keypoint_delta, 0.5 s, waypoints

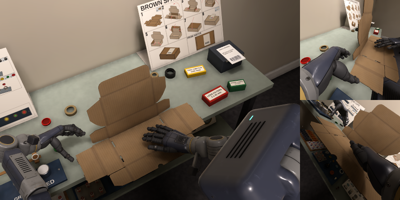R 31 973 577, -34 92 17, -80 -38 46, 18, tips 56 104 74, 26 136 105, 6 138 116, -18 142 100, -40 123 85. L -284 907 568, 68 72 -9, -24 10 -97, 88, tips 15 5 125, 21 -99 126, 4 -98 125, -12 -99 122, -28 -98 106. Base. Camera 1758, -2 76 65, 100 2 0

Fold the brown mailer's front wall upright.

R578431506439482484429451482i500507492m498515487r500503497l500500500 L560460471385554512461544486t500500500i500499500m500500500r500500500l500499499 B500500500
